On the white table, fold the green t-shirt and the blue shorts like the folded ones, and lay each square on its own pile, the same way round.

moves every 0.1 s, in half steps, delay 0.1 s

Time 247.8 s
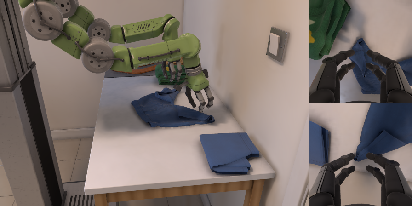C527 R543619476524596513452500588028t519478646i518522646m482522647r482478646e453559444 L518618549507600503548500412028t519522647i518478647m482478647r482522647e438560535

R480482492496476505500 L477484487498476501500
R476482489498474504500 L469484487498474504500
R472484487497472502500 L462486487498472504500
R469484487495472503500 L457486486498472501500
R467484486495472503500 L451488485497472502500
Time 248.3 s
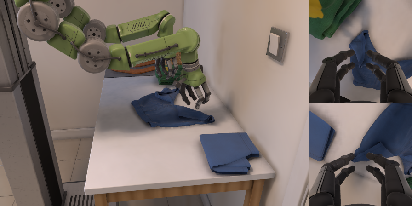C527 R536614473517597515430501571028t519478646i518522646m482522647r482478646e451558442 L509614545504600503570499429028t519522647i518478647m482478647r482522647e430561534

R464488486496470505500 L450488483497470502500
R463490484494470506500 L447490482498470504500
R461490485493470504500 L446492481498470504500
R462492487495468503500 L449496481498468504500
R464496490496468505500 L452496482497468502500
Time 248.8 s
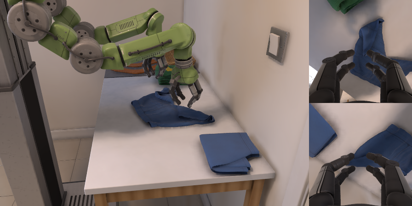C527 R525612469509599514412501548028t519478646i518522646m482522647r482478646e445558440 L495611540502600501588499452028t519522647i518478647m482478647r482522647e419563532

R464498493495468503500 L456498481498468501500
R465498494494468502500 L461500481499468503500
R466500496494468502500 L463502481499468503500
R469504497494470502500 L466504482498470501500
R469506497494470502500 L469506482500470500500
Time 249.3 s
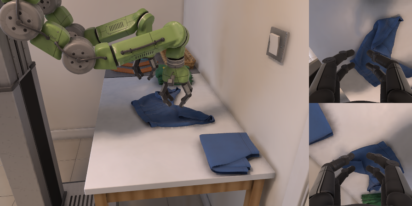C527 R517612468504599512402501522028t519478646i518522646m482522647r482478646e441558439 L486612535500600500598500478028t519522647i518478647m482478647r482522647e411564531

R470506498494470499500 L471506481500470500500
R468508499494470499500 L472508483500470500500
R470508498496472501500 L472510483500472500500
R472508497496472501500 L473512482498472501500
R473512499496472501500 L476512482498474501500
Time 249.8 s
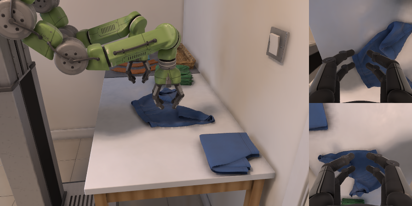C527 R508614467501600507400502491028t519478646i518522646m482522647r482478646e435558438 L477614530500600500600500509028t519522647i518478647m482478647r482522647e401566531

R474512501496474501500 L477512484500474500500
R476512499494476499500 L480512484500476500500
R477512501494478499500 L483512485500478500500
R479512502496478501500 L483512485500478500500
R481512501497480499500 L484512487499480498500
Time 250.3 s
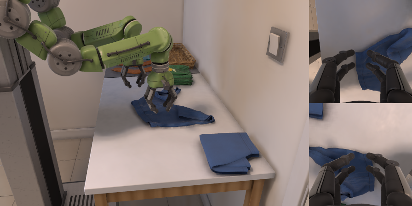C527 R502618467500600502405501468028t519478646i518522646m482522647r482478646e430559437 L472618526500600501595500531028t519522647i518478647m482478647r482522647e396567531

R479514502497482499500 L485512488500482500500
R479512502497484499500 L488512489500482500500
R484510501497484499500 L491510489500484500500
R491506501 L493506493
hold
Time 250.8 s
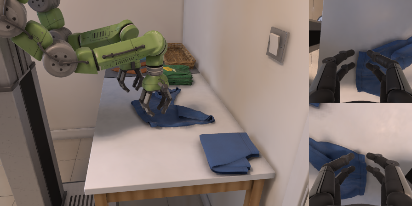C527 R498621467501600500411501455028t519478646i518522646m482522647r482478646e427559436 L470621523500600501590500544028t519522647i518478647m482478647r482522647e394568532

hold
hold
R497506499 L498506501
R497514499 L500514500
R498518501500498500500 L501520502499502498500
R500522500 L501522502
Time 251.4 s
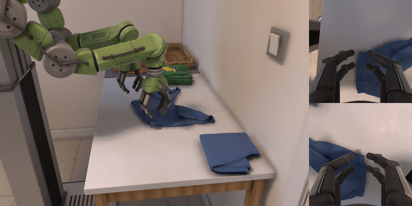C527 R498623467500600500411500455028t519478646i518522646m482522647r482478646e427560437 L470623523500600500590500544028t519522647i518478647m482478647r482522647e394568532

R497526499 L501524502500502500500
R497526499500498500500 L501526502498504501500
R497526499 L503528501
R498526501 L503526501500504500500
R498526501 L501526502
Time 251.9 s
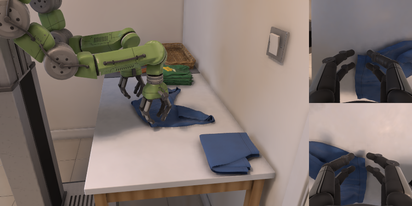C527 R498630468500600500411500454028t519478646i518522646m482522647r482478646e428562437 L471631523500600499591500542028t519522647i518478647m482478647r482522647e395569532

R497524499500498500500 L501522502499502498500
R497520499 L500520500
R497516499 L500516500500502500500
hold
L498502501
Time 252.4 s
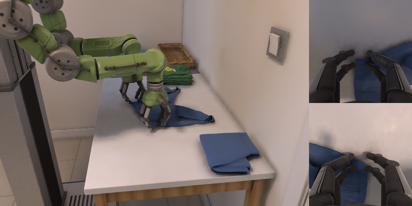C527 R498636468499600500412500453028t519478646i518522646m482522647r482478646e428563437 L472636524500600499592501539028t519522647i518478647m482478647r482522646e395570532

hold
hold
hold
R497502499 L499500498
L499504498
R500502500 L497506499
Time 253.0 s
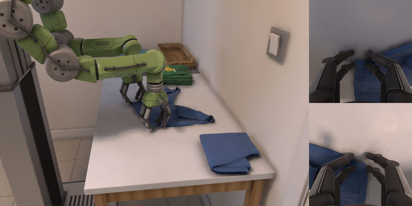C527 R498637468500600500412500453028t519478646i518522646m482522647r482478646e428563437 L472637524500600499592501539028t519522647i518478647m482478647r482522646e395570532

R500502500 L497504499
R497502499 L497504499
R497502499 L497506499
L497506499
R498502501
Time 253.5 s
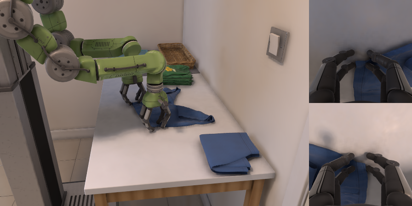C527 R498637468500600500412500453028t519478646i518522646m482522647r482478646e428563437 L472638524500600499592500540028t519522647i518478647m482478647r482521646e395570532

Lr500501501
R499502498
R499502498 Lr500501502
R499504498i500500501r500500501
hold
Lr500502502
Rr500499501
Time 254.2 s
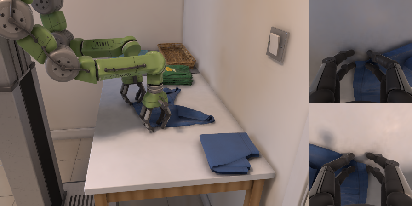C527 R498638468500600501412500453028t519478646i518522647m482522647r482479646e428563437 L472637524501600499592500540028t519522647i518478647m482478647r482521646e395570532

hold
Rt500502500i500498500m500498500r500501501 L497506499t500499500i500501500r500501501
Rt500504499i500493498m500494499r500506499 Lt500495498i500507498m500506498r500494498
R500504500t500502500i500497499m500498500r500501500 L498506501t500497500i500503500m500502500r500498500
Rt500504499i500493498m500494498r500506498 L500504500t500495498i500507498m500506498r500494498
R500504500t500511496i500484494m500484494r500516494 L500502500t500489496i500516494m500516494r500483495
Rt500503501i500499501m500498501r500502501 Lt500498501i500502501m500503501r500498502
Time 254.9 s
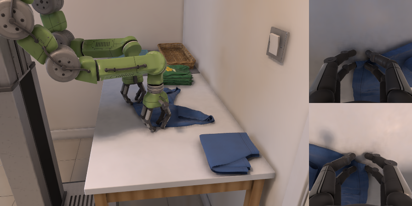C527 R499638468500600501412500453018t519482646i518516645m482517646r482483645e429563437 L472638524500600499592500540018t519517645i518484646m482483645r482517645e396570532

R500500500t500505499i500493498m500492498r500508498 L499502503t500498500i500504499m500504499r500496499
Rt500496502i500505503m500504503r500495503 L501500502t500491497i500513495m500515494r500486494
R501502502t500502500i500497500m500497500r500501501 L501502502t500498501i500499501m500501501r500501502
Rt500510496i500486494m500485494r500514495 Lt500498500i500503500m500504499r500497500
R501500502t500503501i500499501m500498501r500500502 L501500502t500493497i500511496m500514494r500486495
